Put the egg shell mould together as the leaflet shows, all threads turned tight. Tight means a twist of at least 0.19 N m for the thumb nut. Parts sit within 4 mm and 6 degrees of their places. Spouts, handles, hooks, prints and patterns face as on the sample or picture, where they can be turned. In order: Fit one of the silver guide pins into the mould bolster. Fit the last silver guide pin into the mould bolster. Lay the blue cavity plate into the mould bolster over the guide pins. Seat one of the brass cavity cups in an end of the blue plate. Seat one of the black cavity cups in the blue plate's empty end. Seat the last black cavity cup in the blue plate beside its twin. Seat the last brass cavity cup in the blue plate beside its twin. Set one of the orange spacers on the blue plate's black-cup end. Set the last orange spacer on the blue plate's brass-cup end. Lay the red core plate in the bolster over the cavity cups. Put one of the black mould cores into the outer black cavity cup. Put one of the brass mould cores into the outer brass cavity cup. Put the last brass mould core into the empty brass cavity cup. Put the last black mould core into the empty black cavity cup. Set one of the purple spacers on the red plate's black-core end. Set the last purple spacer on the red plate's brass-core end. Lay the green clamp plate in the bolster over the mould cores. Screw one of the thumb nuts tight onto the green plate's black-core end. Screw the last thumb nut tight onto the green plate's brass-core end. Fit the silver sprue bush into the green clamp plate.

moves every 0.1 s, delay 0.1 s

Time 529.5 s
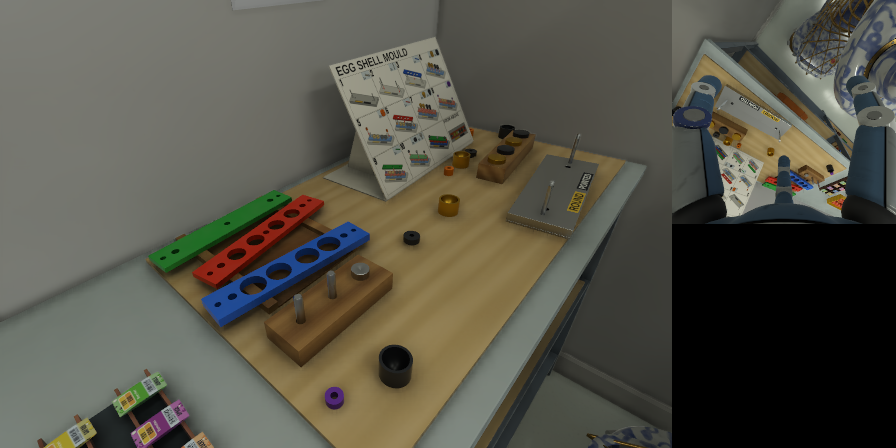C533 R663521395500600500450500413142t500418647i571541647m429541647e682449316

hold
R500499500t500506500i495497500m505497500
R500497500t500512500i490494500m510494500
Rt500511500i490494500m510494500
Rt500509499i491495499m509495499
Rt500506500i491495500m509495500
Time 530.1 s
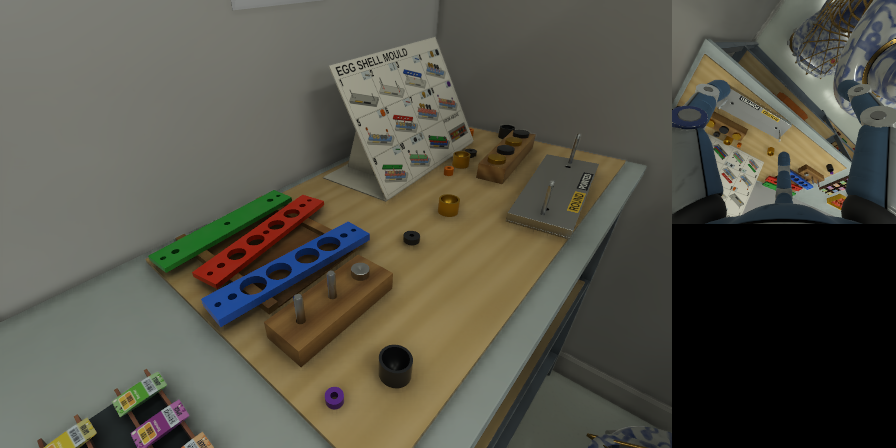C533 R663520395500600500450500413126t500429647i561535647m439535647e682449316

Rt500505500i490495500m510495500
Rt500506500i490494500m510494500
Rt500507500i490494500m510494500
Rt500508500i490494500m510494500
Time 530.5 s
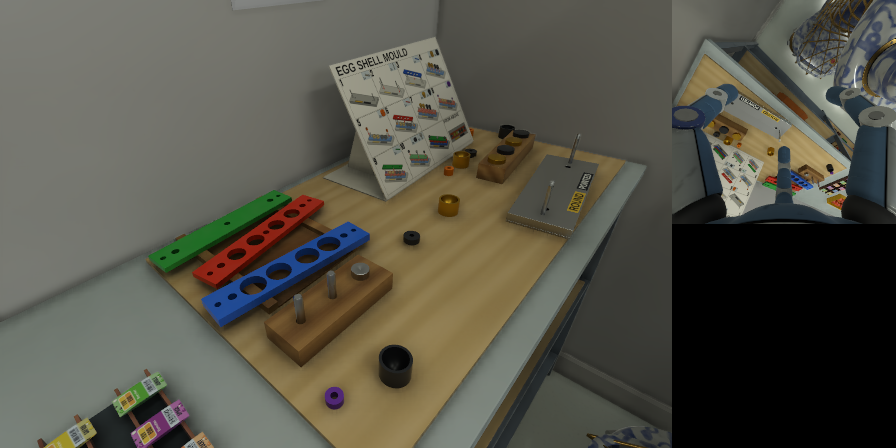C533 R663520395500600500450500413100t500438647i549528647m451528647e682449316

Rt500508500i490494500m510494500
Rt500508500i490494500m510494500
R497500501t500508500i490494500m510494500
R487501502501502499500t500508500i489494500m511494500
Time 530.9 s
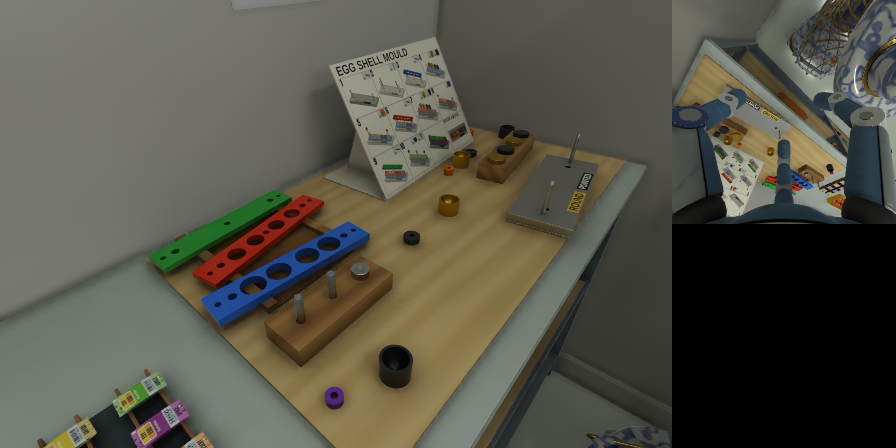C533 R663520395500600500450500413076t500448647i537521647m463521647e681449317

R471504503502504499500t500511500i489494500m511494500
R454507501502505498500t500512500i489494500m511494500
R438510498503506498500t500512500i489494500m511494500
R425514491504508499500t500512500i495497500m505497500
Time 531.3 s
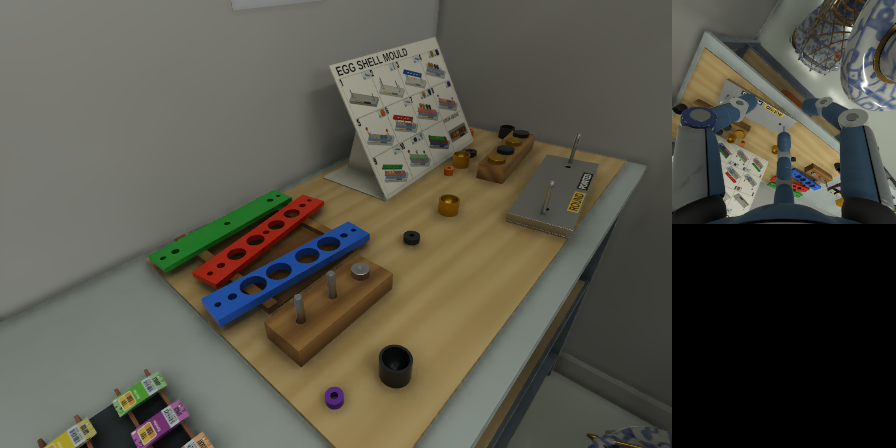C533 R647522396503600503445504417047t500461647i524514647m476514647e674448321

R415519479504510501500t500513500i495497500m505497500
R409525465504510502500t500513500
R408530450503511503500t500506498i489494496m511494496
R414533435501511504500t500501500i499499500m501499500
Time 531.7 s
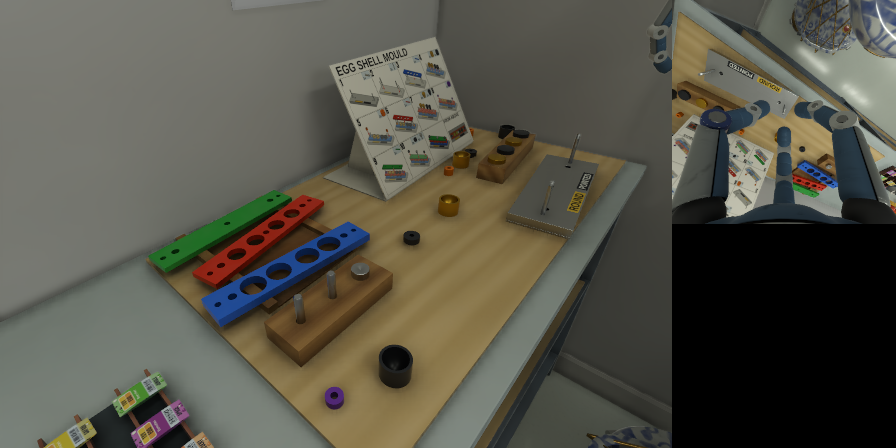C533 R614530388504600508435509425030t500475647i519511647m481511647e664447325

R424535423499511505500t500502500
R438536415497511505500i504502501m496502501
R453534413496511504500
R468531417496510503500
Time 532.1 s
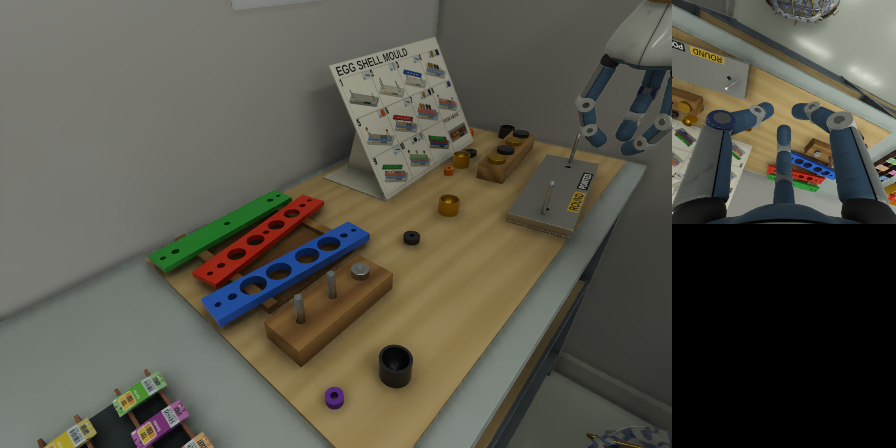C533 R580545356501600508423506437024t500479646i517510647m483510647e648449326

R481527427495508502500
R490521441495507501500
R495514458496505501500
R498508476
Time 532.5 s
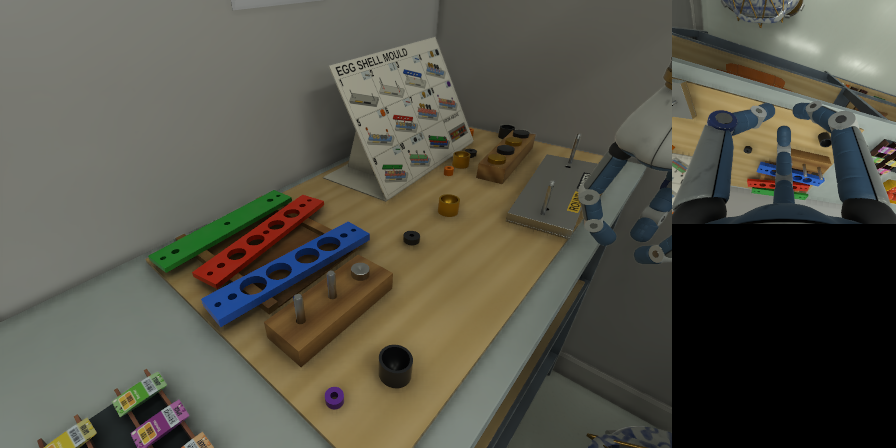C533 R569558322500600502414501449025t500479646i518510646m482510646e637452321

R500503492
hold
hold
hold
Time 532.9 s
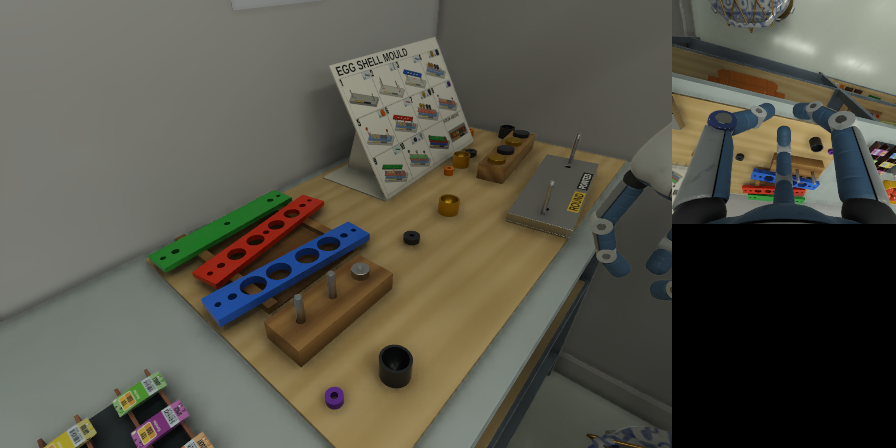C533 R569560318499600500414500449025t500479646i518510646m482510646e637452320

B501500499
B506502494
B514504486
B523507477
